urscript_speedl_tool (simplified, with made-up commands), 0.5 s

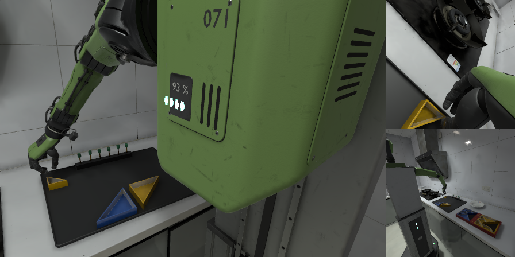R -490 469 746, -3 94 33, -80 17 -57, 13, tips 15 33 124, 24 61 126, 7 61 126, -10 41 66. Base. Camera 550, 2 36 93, 100 -6 0

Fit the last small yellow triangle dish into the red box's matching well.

speedl(in_tool([-0.002, 0.001, -0.005, 0.00, 0.01, 0.00]), a=5)
rq_move(222)
set_thumb([0.000, 0.000, 0.000])
set_index([0.000, 0.000, 0.000])
set_middle([0.000, 0.000, 0.000])
set_ring([0.000, 0.000, 0.000])
set_base([0.000, 0.000, 0.000])
